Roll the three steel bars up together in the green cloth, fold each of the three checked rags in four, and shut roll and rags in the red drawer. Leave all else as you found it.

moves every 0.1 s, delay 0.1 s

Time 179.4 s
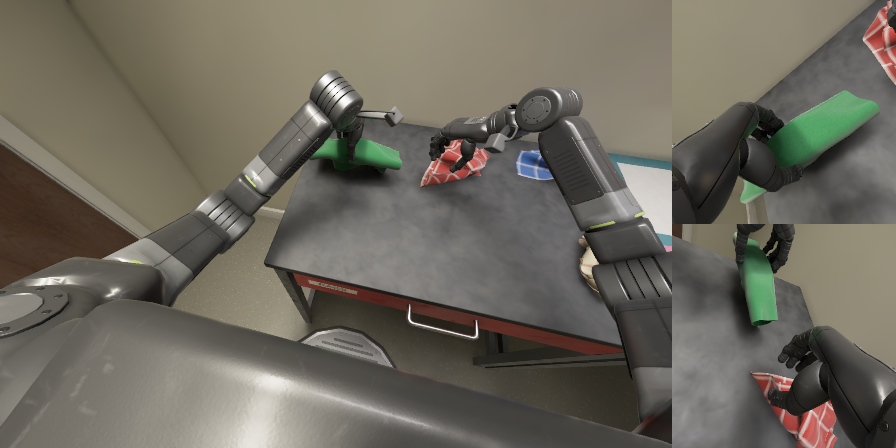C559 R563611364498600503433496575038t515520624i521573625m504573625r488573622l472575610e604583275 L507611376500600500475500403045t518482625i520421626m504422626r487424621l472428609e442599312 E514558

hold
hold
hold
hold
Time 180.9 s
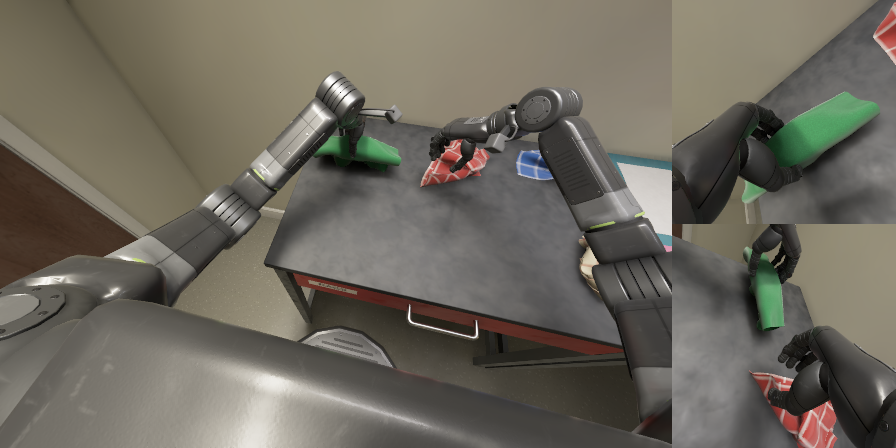C559 R563611364498600503433496575038t515520624i521573625m504573625r488573622l472575610e604583275 L509617384500600500475500403045t518482625i520421626m504422626r487424621l472428609e445597313 E514558

L503510514
L503509514
L503509514
L503509514
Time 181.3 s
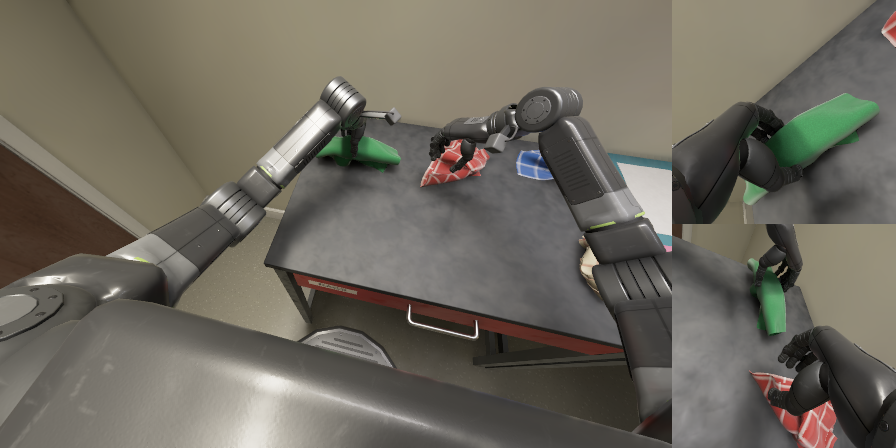C559 R563611364498600503433496575038t515520624i521573625m504573625r488573622l472575610e604583274 L510622390500600500475500403045t518482625i520421626m504422626r487424621l472428609e448596314 E514558

L503509514
L504509514
L503508515t501458485
L503507515
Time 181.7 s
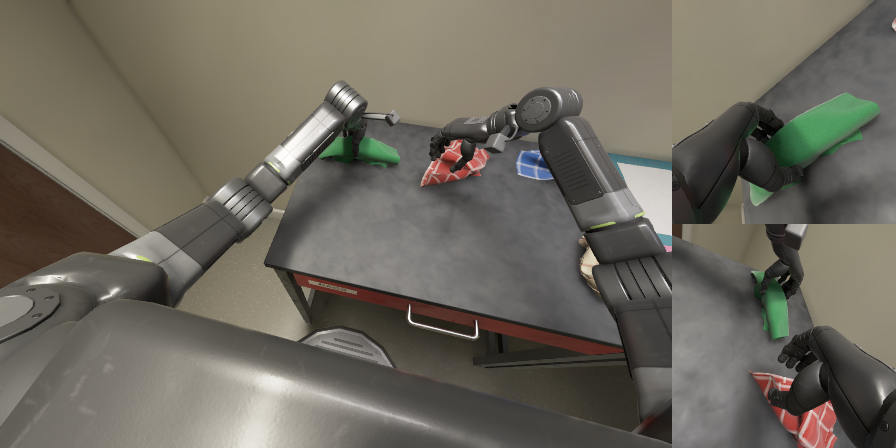C559 R563611364498600503433496575038t515520624i521573625m504573625r488573622l472575610e604583274 L511627396500600500475500403045t518482625i520421626m504422626r487424621l472428609e451594315 E514558

L503506514
L503505513
L502503511
L502501507
